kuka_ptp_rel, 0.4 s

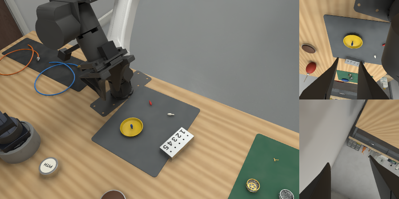R joints 12 -53 160 -2 100 -37, 345 -296 149, 96 3 -27, -20 77 -61, 75. L joints 67 -49 135 80 115 67, 133 219 114, 48 -4 -88, -3 100 -6, 40. Camera 504 14 519, -51 45 -74, 73 68 -8

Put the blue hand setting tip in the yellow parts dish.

END
